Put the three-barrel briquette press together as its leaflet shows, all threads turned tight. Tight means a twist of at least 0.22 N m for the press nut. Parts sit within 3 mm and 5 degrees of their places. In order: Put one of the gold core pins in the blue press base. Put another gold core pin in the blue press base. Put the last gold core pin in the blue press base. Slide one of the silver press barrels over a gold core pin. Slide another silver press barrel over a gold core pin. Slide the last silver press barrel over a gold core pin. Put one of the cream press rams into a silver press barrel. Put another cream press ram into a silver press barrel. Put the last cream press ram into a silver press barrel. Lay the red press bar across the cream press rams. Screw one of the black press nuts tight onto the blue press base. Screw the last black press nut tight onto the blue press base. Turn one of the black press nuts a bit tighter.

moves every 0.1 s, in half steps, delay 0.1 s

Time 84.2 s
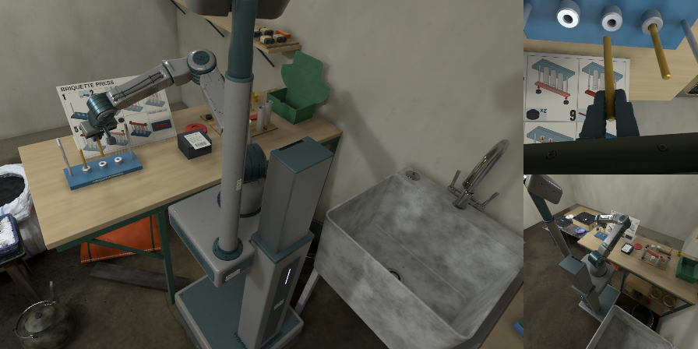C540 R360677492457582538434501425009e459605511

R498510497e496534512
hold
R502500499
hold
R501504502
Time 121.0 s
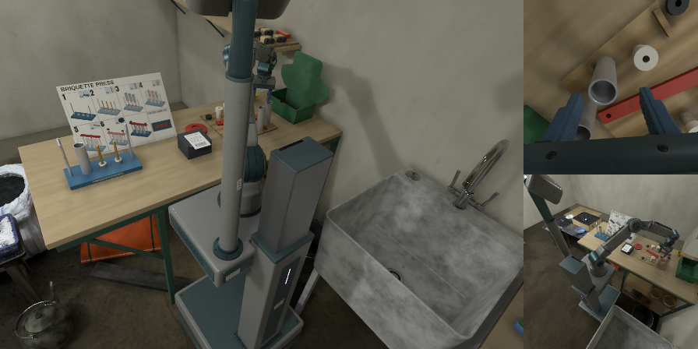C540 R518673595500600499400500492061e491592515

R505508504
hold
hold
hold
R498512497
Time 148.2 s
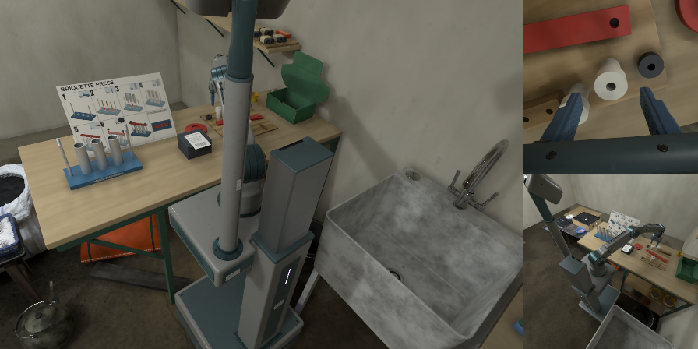C540 R464692616495599511408499462062e477616523

R497522500
R497532500502502499500
R500532500
R502528499
R501522502
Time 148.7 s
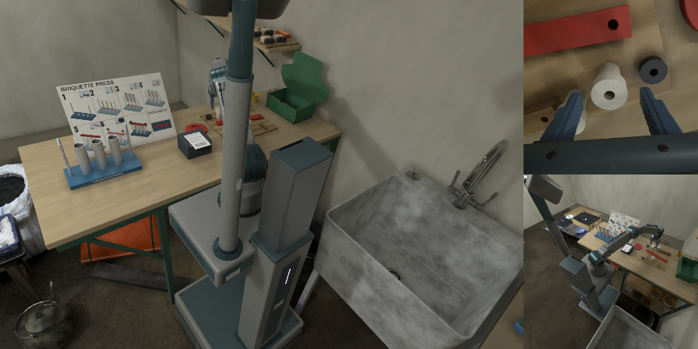C540 R464697615495599511407500463062e476618524

R500516500
R500510500
hold
hold
R500498500500500500460
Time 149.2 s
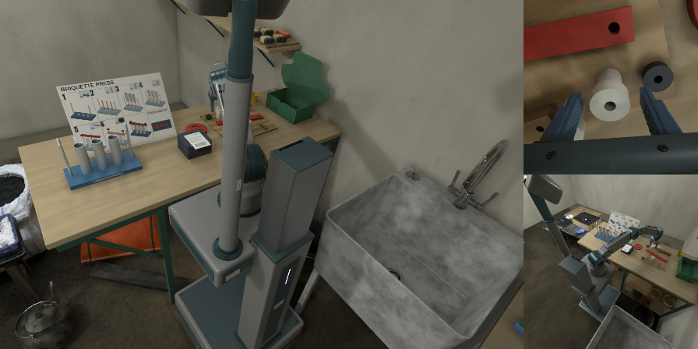C540 R464701616495599511407500463062e476620524

R500498500500500500460
R500500500500500500460
R500500500500500500490
R500500500500500500490
R500500500500500500490
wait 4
R499486498
R498468497500498500500
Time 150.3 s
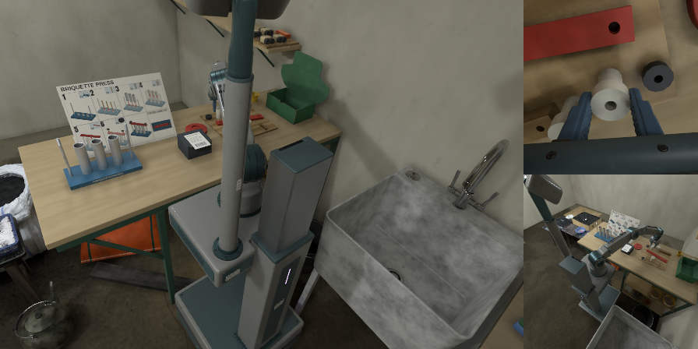C540 R464701616495599511407500463039e476620524

R489444484500494500500e485454481
R476432466500490500500
R457432445500488500500
R444442427499486498500
R435452421499482498500
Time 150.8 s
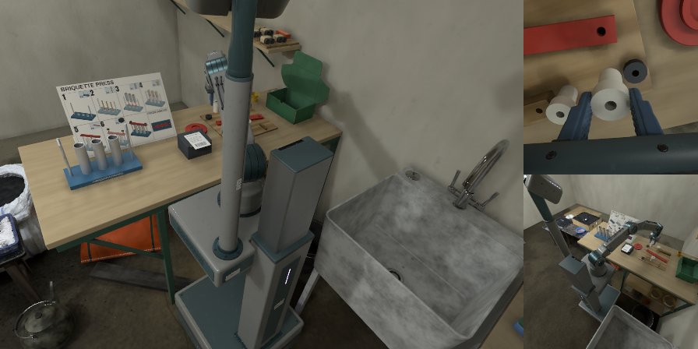C540 R459688609494599511410500457039e472606518

R431458419499480498500
R430464417500480500500
R428468418500478500500
R425470418498478501500
R424472419497476500500
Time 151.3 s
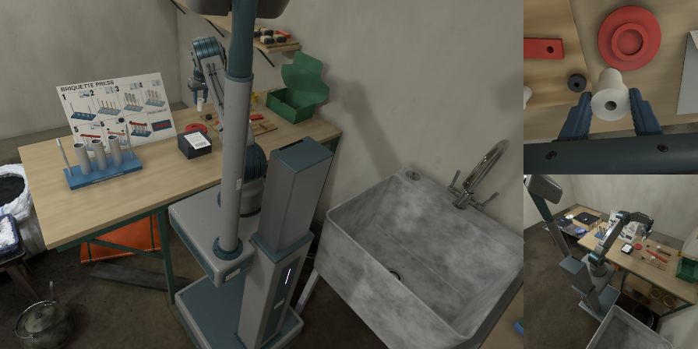C540 R441678588493599511419501442039e464587502

R424474419499476498500
R425476418500476500500
R425478418500474500500
R425478418500474500500e479474449
R423478417500474500500
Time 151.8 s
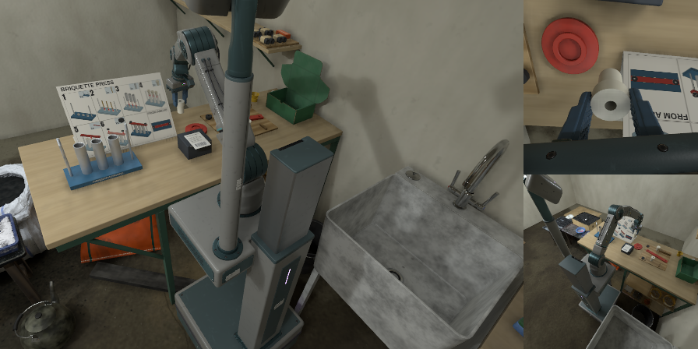C540 R422671567491599509433500426039e460577488

R423478417500474500500
R425480418500474500500
R425482418498474501500
R423482415498474501500
R424482416499474498500
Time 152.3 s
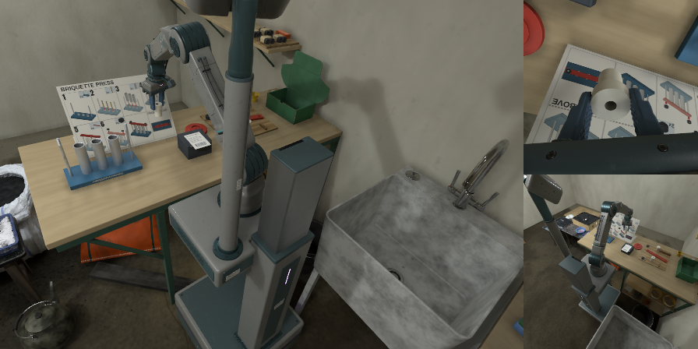C540 R402666545489599507452501412039e455571476

R426486415499474498500
R424486416500476500500
R425486413500476503500
R425486413498476501500
R428490414500476500500
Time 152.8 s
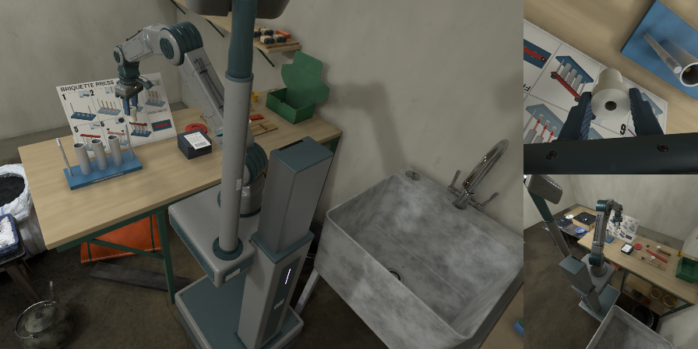C540 R383662523488599504473500404039e451570468

R428492414500478500500
R428492411500478500500e469512466
R428492411500480500500
R428496411500482500500
R432498413500482500500
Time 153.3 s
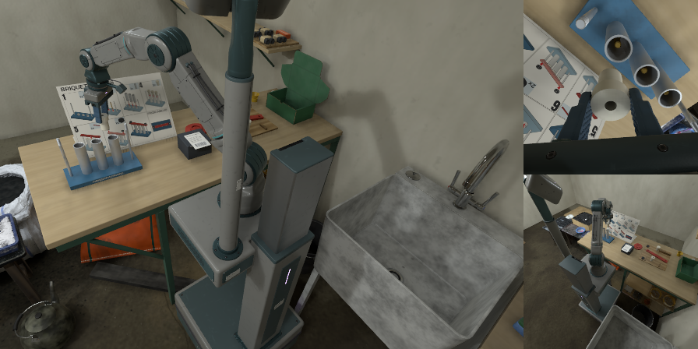C540 R364660500488599501493500400039e444573460

R439504420498484501500
R447506432498488501500
R466512455500492500500
R483514475
R495512493
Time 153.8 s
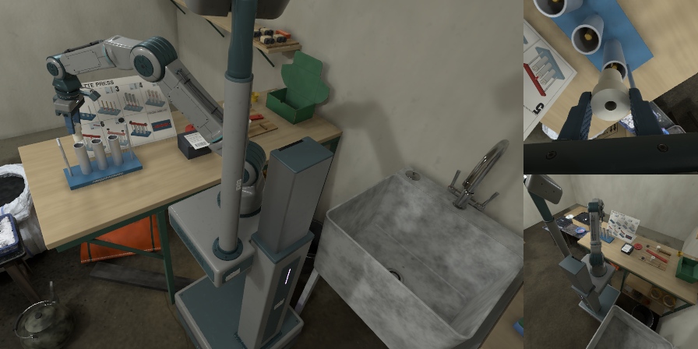C540 R349661482488599499506500400039e436578454

hold
hold
hold
hold
R500506500
R502514499
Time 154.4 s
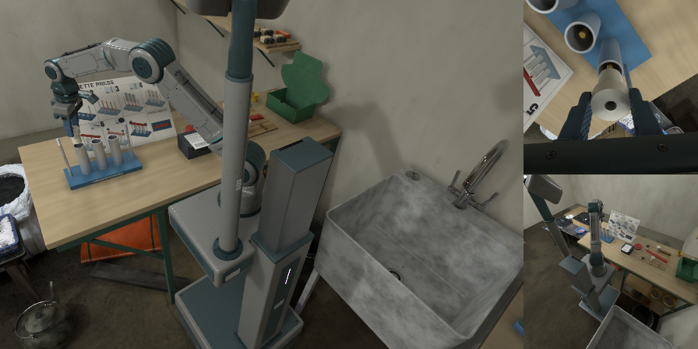C540 R349662481488599499506500400039e435579454

R502518499
R500514500
R500514500
R500514500
R500518500
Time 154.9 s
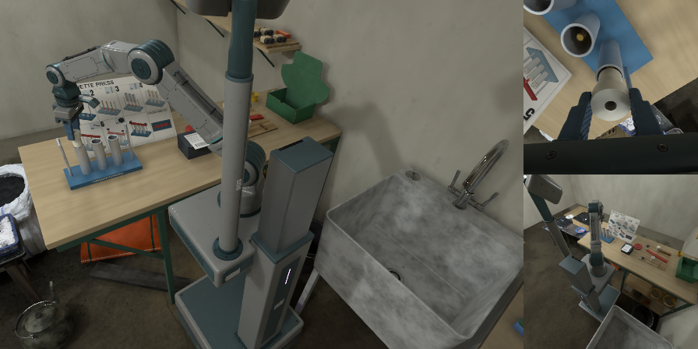C540 R349667481488599499506500400039e435580454

R500522500
R500526500
R500526500
R501524502
R503522500
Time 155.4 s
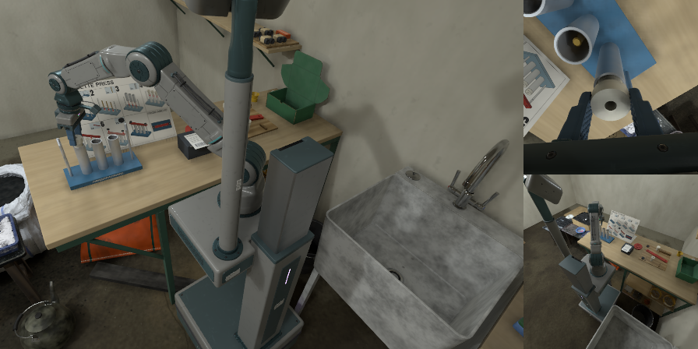C540 R349673481488599499506500400039e433581454

R500518500
R500514500
hold
hold
hold
R500502500500500500510
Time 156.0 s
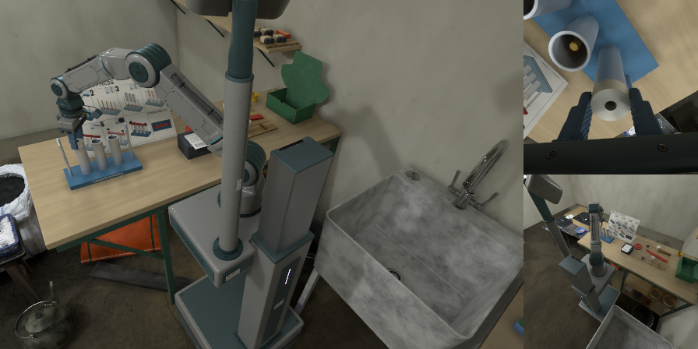C540 R349676481488599499506500400039e432583455

hold
hold
hold
R500492500
R500478500
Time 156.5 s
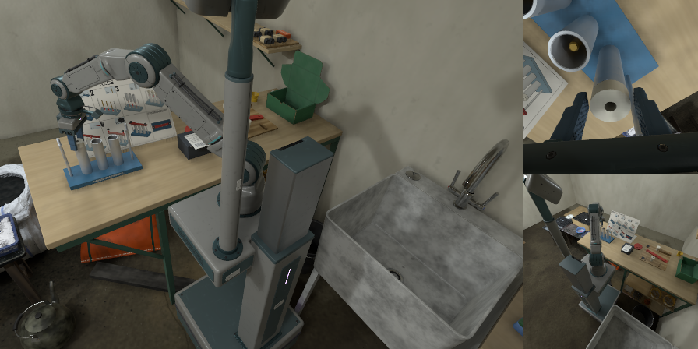C540 R349676481488599499506500400049e432583455

R506462505
R516452513500502500500
R538452530500508500514
R562456550500514500500
R582464565500518500500
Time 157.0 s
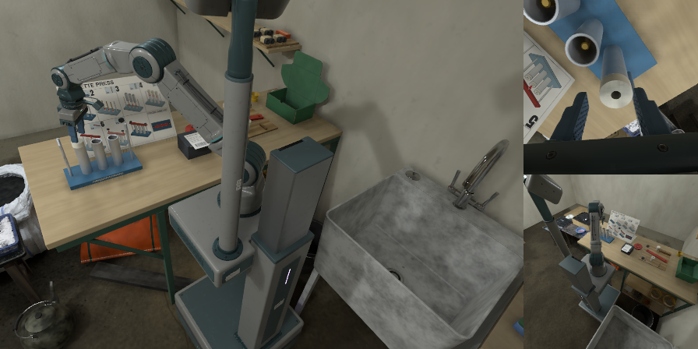C540 R352667483488599500504500400050e437578455

R590472569500518500500e555456508
R591482568500520500500
R593486569500522500500
R594488571499524498500
R594492571499526498500
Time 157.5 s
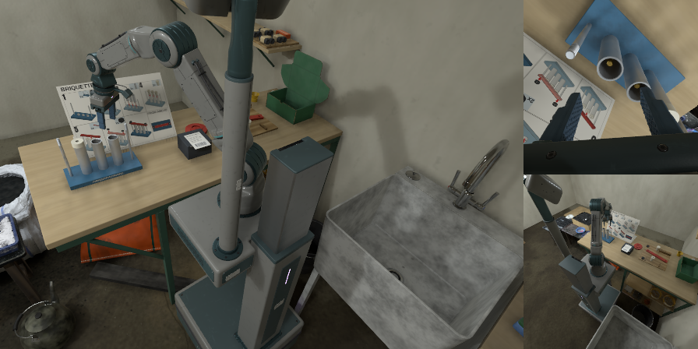C540 R374661501487599502486500401063e451567458

R593496567500526500500
R594498568500526500500
R596498567500526500500
R596502567500528497500
R595504566500530497500
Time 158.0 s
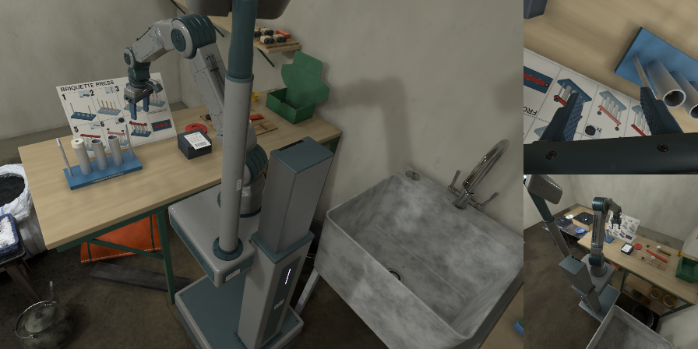C540 R399660519488599504464500407063e462561462

R596508567500530500500
R596510567500528500500
R596512567500528500500
R595514566500530500500e512502521
R595516566500530500500
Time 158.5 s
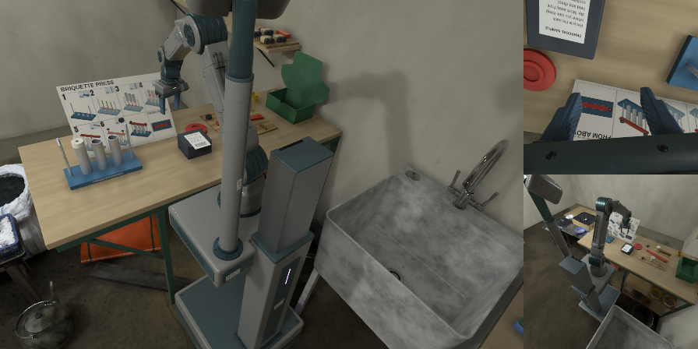C540 R423662536490599507441500419063e469560467

R595518563500530500500
R596520564500530500500
R596522564499528498500
R594524564502528499500
R594526564502528499500
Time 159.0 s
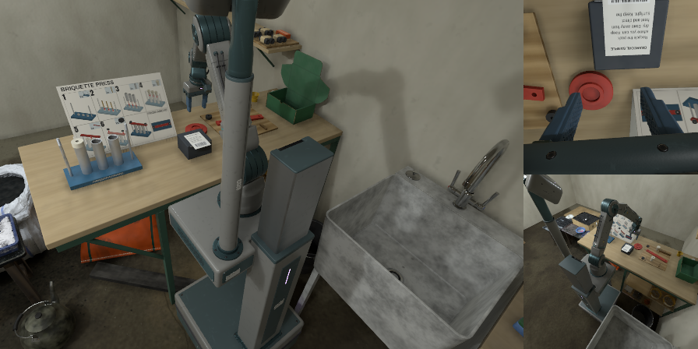C540 R448667553492599509422499438063e472562475

R595526563500528500500
R595530563500526500500
R592532562500524500500
R591534561500524500500
R591536561500524500500
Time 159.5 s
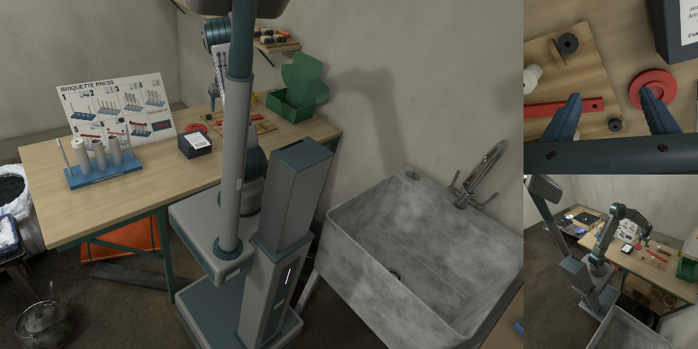C540 R472674569494599511409499458063e476569489

R591540561502522499500e520544559
R588542560502520499500e521550561
R583544556500518500500
R573544549500516500500
R554538538502512499500
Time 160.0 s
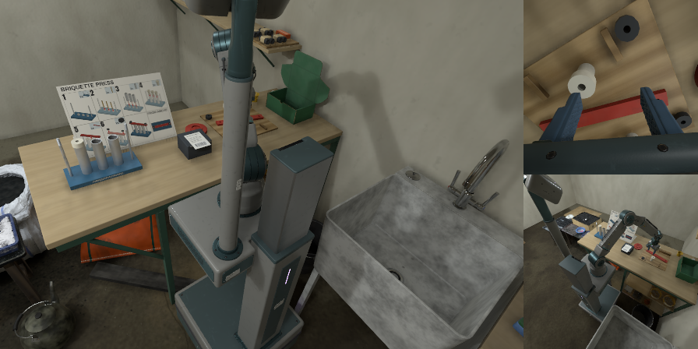C540 R495684585497599511403499477063e482581504

R529530521
R511520509503504500500
hold
R500502500500500500500
hold
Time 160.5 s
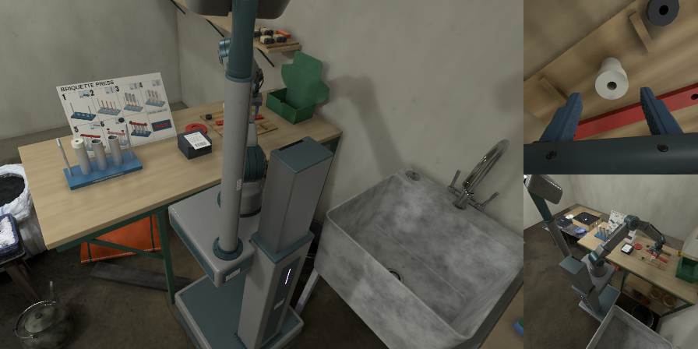C540 R503692590497599512401499483063e486587511

hold
R499510498
R497522500
R497534500
R500534500
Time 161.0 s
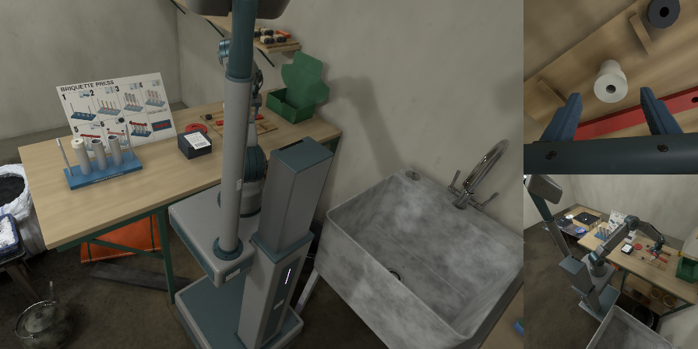C540 R503694590497599512402500482063e486588511

R500530497
R500524500
R500516500
R500510500
hold
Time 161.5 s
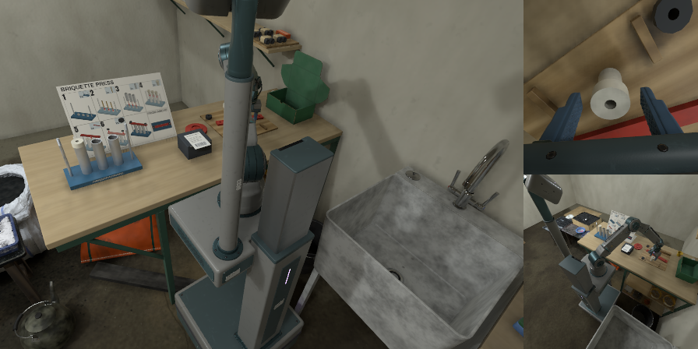C540 R503701590497599512402500482063e486591514

hold
R500500500499500498460
R500500500499500498460
R500500500500500500460
R500500500500500500490
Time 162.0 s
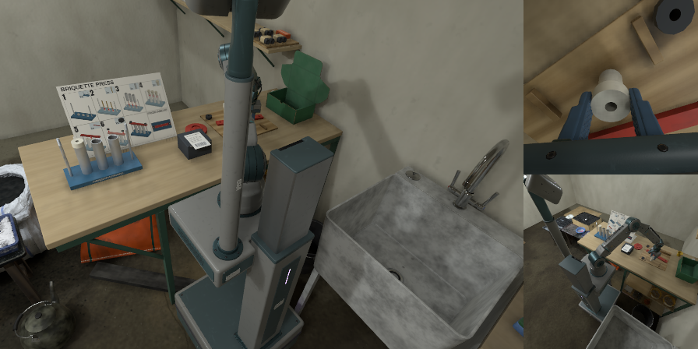C540 R503701590498599511402500482038e486592514

R500500500500500500490
R500500500500500500490
hold
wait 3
R499486498
R492470496
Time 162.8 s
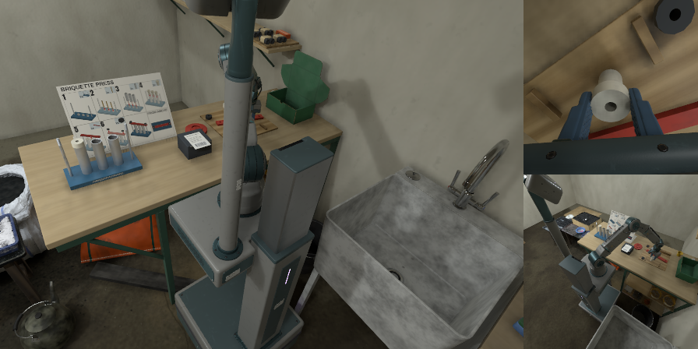C540 R503701590498599511402500483038e486592514

R470452482500496500500
R445446467500492500500
R425442455500488500500
R417444448500486500500
R414448443500486500500e461450437
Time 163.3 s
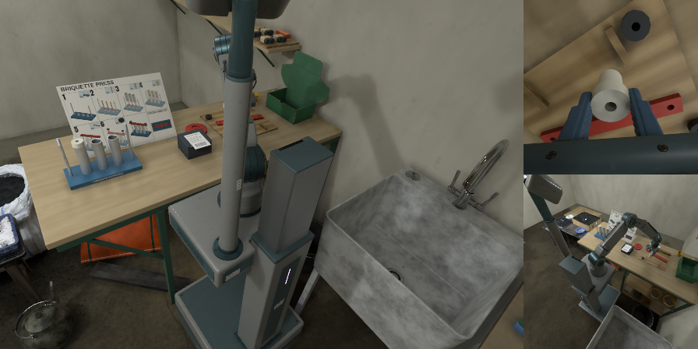C540 R493690584497599512403500478038e481582506

R413450441498484501500e464454438
R414452440497484500500
R416452439499482498500
R415454438500482500500
R414454436498480501500
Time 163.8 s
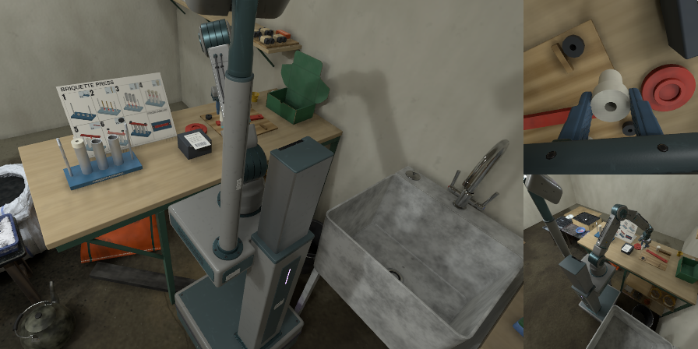C540 R469676567496599511407501462038e472568486

R414458436498480501500
R414460436500480500500
R413460434500480500500
R414460433500478500500
R414462433500478500500
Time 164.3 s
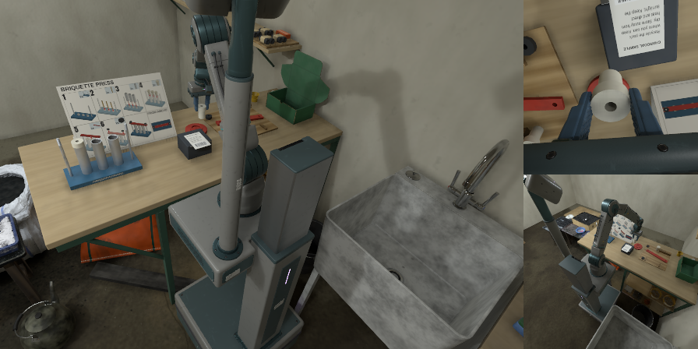C540 R448666552494599510415500448038e471562473

R414464433498478501500
R411466433497478500500
R413468434499478498500
R410472434500478500500
R409472432500480500500
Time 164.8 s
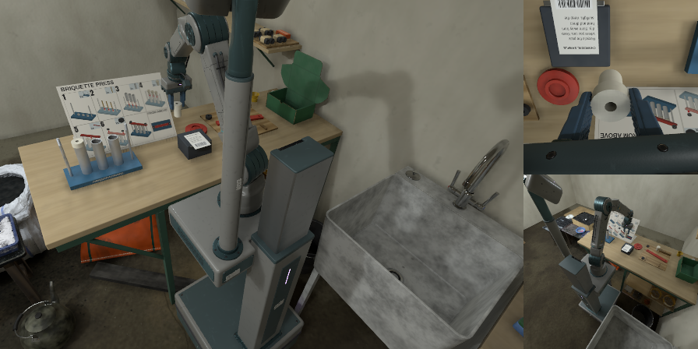C540 R424656533493599508428501431038e469558461

R410474434500480500500
R409478432500480500500e477504474
R407482433498480501500e471508476
R407484433498480501500
R406488436500480500500
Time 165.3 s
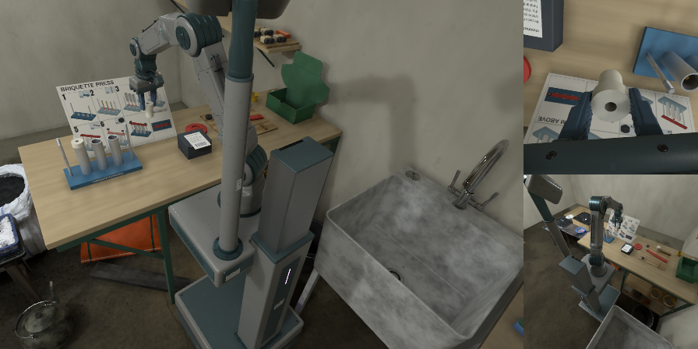C540 R402651517492599507440501420038e465558456

R406492436500480500500
R405500434500482500500
R404506436500484500500
R406516439501484502500
R409528444500486503500
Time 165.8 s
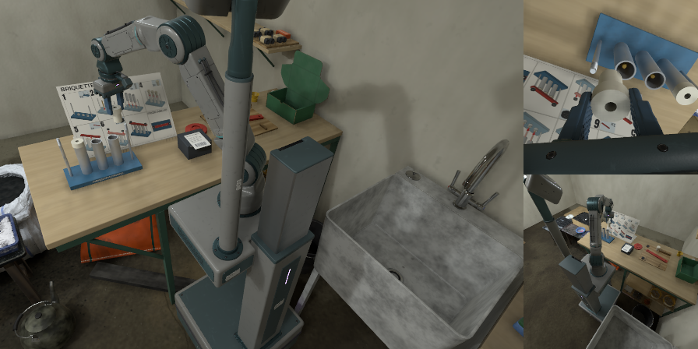C540 R378649500491599505454501411038e454563453

R427544456498488501500
R447556469500490500500
R471550483
R490534492501496502500
R500514500
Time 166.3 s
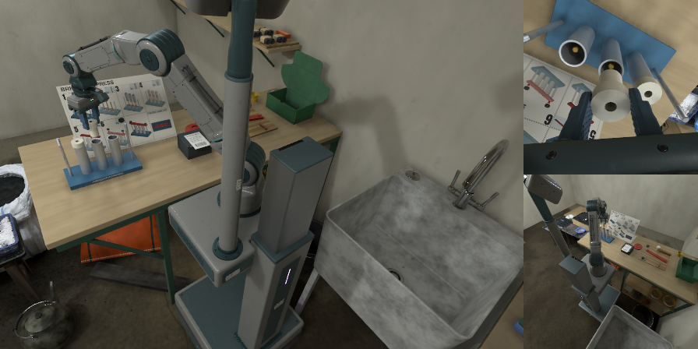C540 R361661490491599505464501407038e442572452

hold
R501500502
hold
hold
hold
R500508500
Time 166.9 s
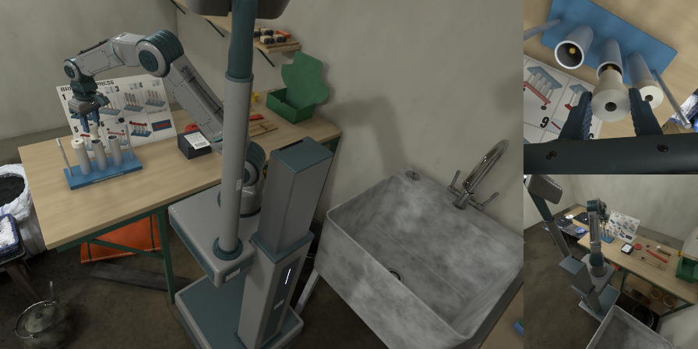C540 R361663490490599505464501407038e441573452

R500514500
R500518500
R501514502
R501514502
R500514500
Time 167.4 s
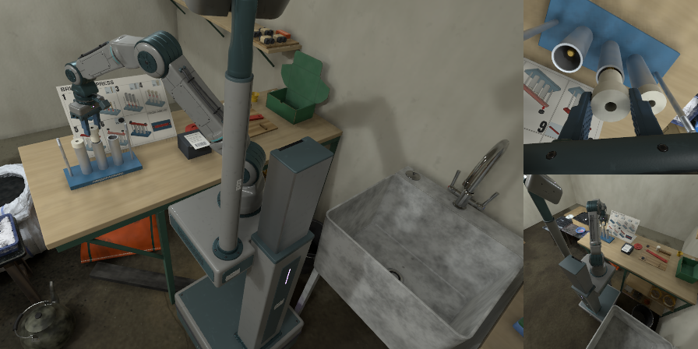C540 R361666490490599505464501407038e440573452

R500518500
R500522500
R500524500
R500526500
R502526499
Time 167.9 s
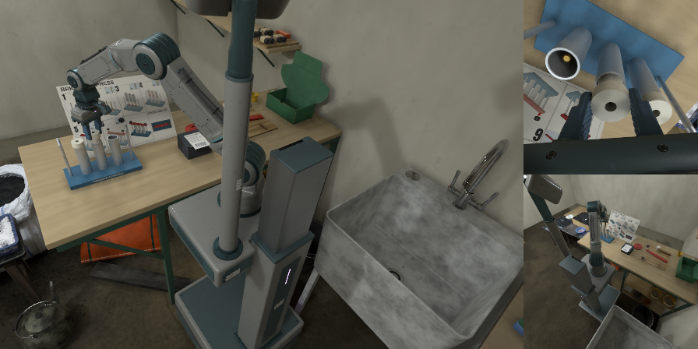C540 R361671490490599505464501407038e439575453

R500524500
R500518500
R500512500
R500506500
hold
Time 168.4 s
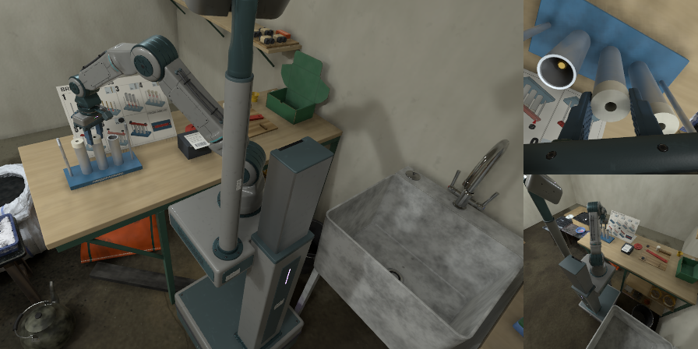C540 R361676490490599505464501407038e437577454

hold
R500504500498500501510
hold
hold
hold
R502490499
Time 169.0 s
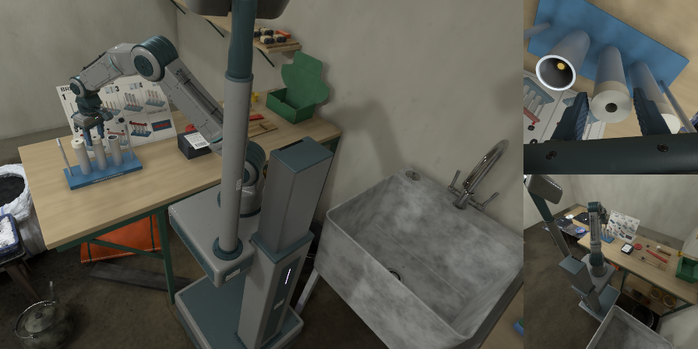C540 R361677490489599504464500407048e437577454

R500478500
R505464507
R512456521500502500500
R528456544500506500514e521482505
R544462569501508502500
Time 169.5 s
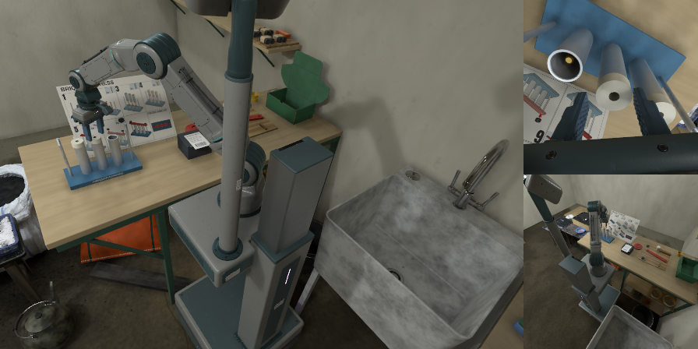C540 R362670491489599504464500407048e440574454

R556472587502510503500
R564482595502514503500
R567490595501514504500
R567496592501514504500
R568500594502516503500
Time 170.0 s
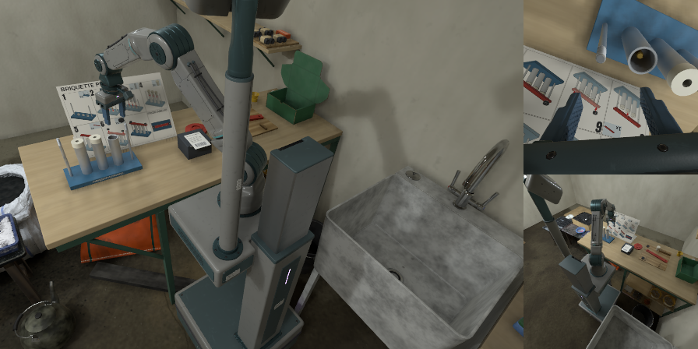C540 R376664513487599507455500411062e448570460

R568506594502516503500
R569510591502516503500
R571512592502518503500
R572514589503518505500
R572516589503518505500
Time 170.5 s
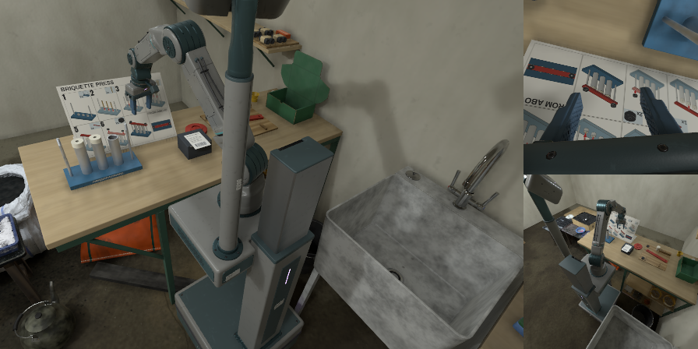C540 R394665537485598510442500418062e454569470

R572518589505520504500
R572518589504520502500
R572520586503518505500e511518541
R575522587503518505500e515520543
R575522587505520504500
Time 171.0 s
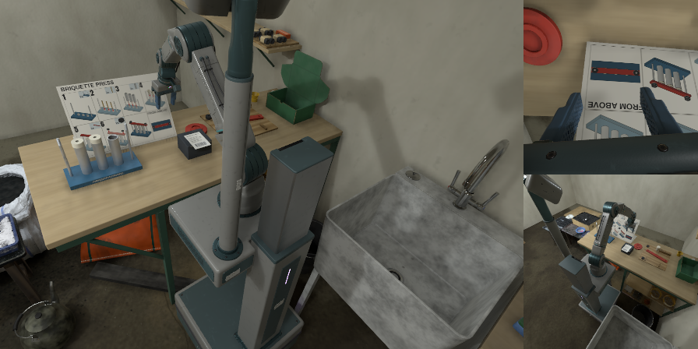C540 R412670560483597516429499429062e458573481

R572522586505520504500
R572522586505518504500
R574524585504518502500
R577524585504518502500
R574524585505518504500
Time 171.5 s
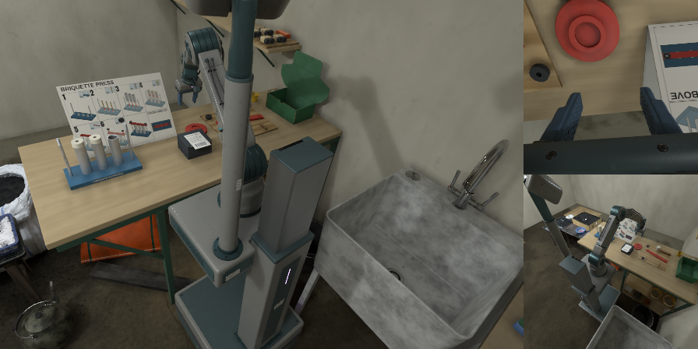C540 R431676582484596522419499442062e464579494

R576522584505518504500
R574522585505516504500
R575522587506516501500
R575522587506516501500
R576522584504514502500
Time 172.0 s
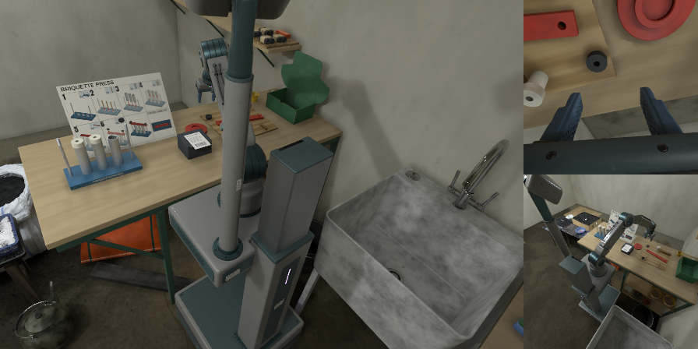C540 R451682604485595528411499455062e471591508

R576520584504514502500
R571520580504512502500
R560520572504510502500
R545522554503506500500
R527522532503504500500
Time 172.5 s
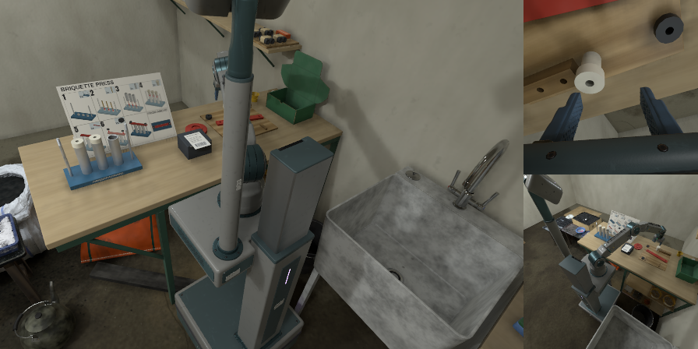C540 R469687625487594532406499466062e481609522

R512516514
R502508503
hold
hold
hold
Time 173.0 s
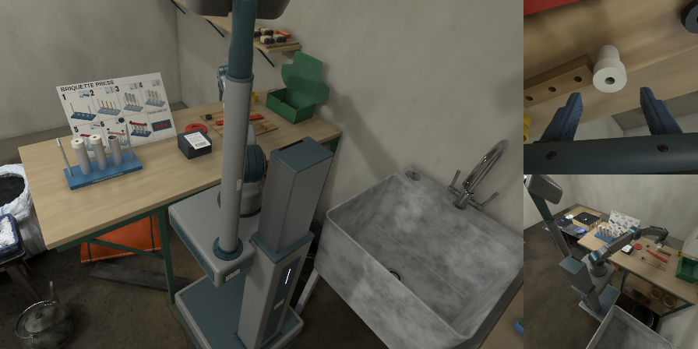C540 R473691630487593533405499468062e484615525

R500510500
R500522500500502497500
R500532500
R499532498
R502528499
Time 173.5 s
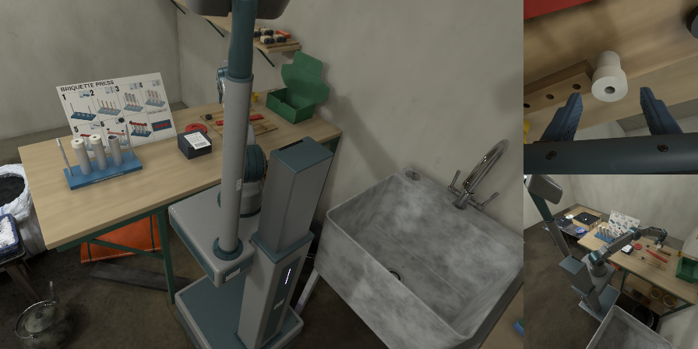C540 R473696630489594533405500468062e483617525

R502522499
R500516500
R500510500
R500504500
hold
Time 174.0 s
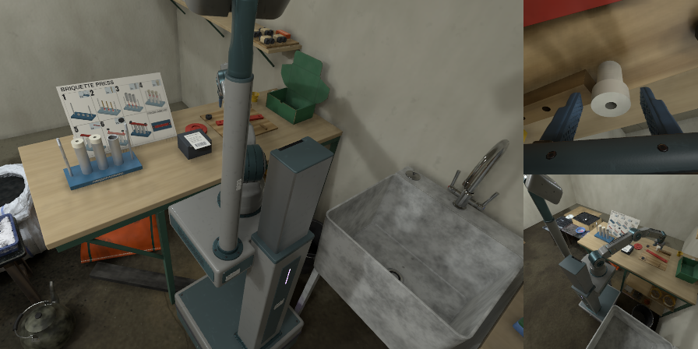C540 R473700630489594534405500468062e483619526

hold
R500500500500500500460
R500500500500500500460
R500500500500500500460
R500500500500500500490
R500500500500500500490
R500500500500500500490
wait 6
R499484498
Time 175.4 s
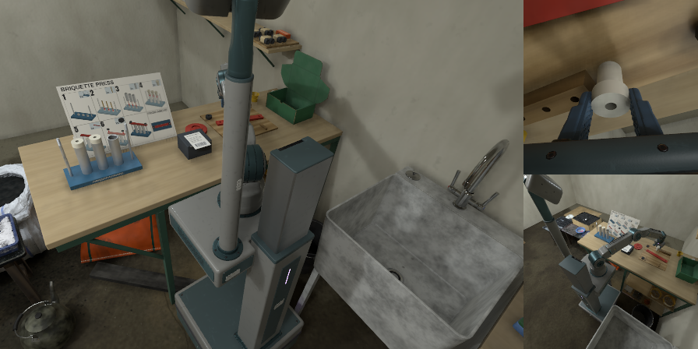C540 R473700630489594534405500468038e483619526

R497466495
R482446478500496500500e481448479
R465438456500492500500
R447440435500490500500
R437450420500490500500
